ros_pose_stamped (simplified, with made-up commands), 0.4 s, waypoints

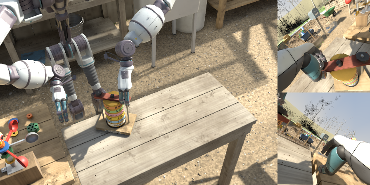R 501 -271 932, 56 -23 -80, 74 -30 61, 50, tips 21 23 153, 33 93 155, 9 93 154. L 625 24 999, 1 -1 -100, -87 50 -1, 32, tips 14 -32 152, 34 -81 154, 10 -88 155. Base. Camera 1568 -449 2088, -61 36 -71, 55 83 -5
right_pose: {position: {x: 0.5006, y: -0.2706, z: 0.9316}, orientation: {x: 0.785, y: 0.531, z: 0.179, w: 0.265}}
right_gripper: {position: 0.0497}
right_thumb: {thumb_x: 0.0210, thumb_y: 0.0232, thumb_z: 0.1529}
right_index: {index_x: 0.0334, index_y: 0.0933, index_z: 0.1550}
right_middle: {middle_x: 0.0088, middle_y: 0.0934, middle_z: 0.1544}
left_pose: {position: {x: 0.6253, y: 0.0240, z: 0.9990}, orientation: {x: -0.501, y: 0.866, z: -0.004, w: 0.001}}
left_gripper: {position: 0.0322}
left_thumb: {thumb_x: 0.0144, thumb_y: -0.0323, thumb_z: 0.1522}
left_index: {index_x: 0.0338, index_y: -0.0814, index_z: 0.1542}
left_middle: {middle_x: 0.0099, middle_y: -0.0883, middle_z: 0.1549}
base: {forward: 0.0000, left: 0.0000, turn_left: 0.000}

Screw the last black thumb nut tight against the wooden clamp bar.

right_pose: {position: {x: 0.5011, y: -0.2707, z: 0.9320}, orientation: {x: 0.786, y: 0.529, z: 0.182, w: 0.264}}
right_gripper: {position: 0.0506}
right_thumb: {thumb_x: 0.0211, thumb_y: 0.0228, thumb_z: 0.1537}
right_index: {index_x: 0.0332, index_y: 0.0940, index_z: 0.1541}
right_middle: {middle_x: 0.0088, middle_y: 0.0938, middle_z: 0.1546}
left_pose: {position: {x: 0.6237, y: 0.0265, z: 0.9982}, orientation: {x: -0.607, y: 0.795, z: -0.006, w: 0.000}}
left_gripper: {position: 0.0188}
left_thumb: {thumb_x: 0.0292, thumb_y: -0.0508, thumb_z: 0.1482}
left_index: {index_x: 0.0325, index_y: -0.0771, index_z: 0.1530}
left_middle: {middle_x: 0.0080, middle_y: -0.0756, middle_z: 0.1505}
base: {forward: 0.0009, left: 0.0005, turn_left: 0.001}
